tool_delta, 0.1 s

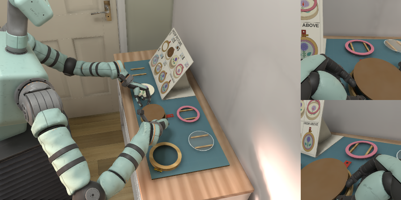R 30 834 764, -34 66 67, 93 11 36, 9, tips 13 24 105, 13 55 105, 5 37 63. L -17 832 874, 21 66 -72, -93 -10 -36, 10, tips 13 -23 104, 13 -55 104, 6 -37 63. Base. Camera 884, 1 68 73, 100 -1 0

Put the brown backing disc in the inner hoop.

R499500499500500500501t500500500i501501501m500500500 L501500502500500500501t500500500i500500501m500500500 B500500500
